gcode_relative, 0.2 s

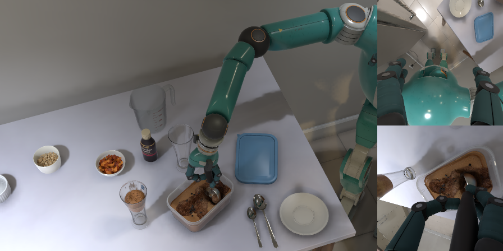R 676 -471 893, 29 -17 -94, -68 65 -33, 15, tips 0 24 116, 12 57 145, -12 56 146. L 307 -32 1230, -1 0 -100, 0 -100 0, 126, tips 0 75 145, 12 -74 147, -12 -74 147. Camera 1497 54 2443, -51 -33 -79, -47 88 -6

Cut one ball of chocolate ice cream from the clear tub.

T1 G91 G1 X5.7 Y6.5 Z-0.1 A-0.9 B0.3 C8.0 S0.2
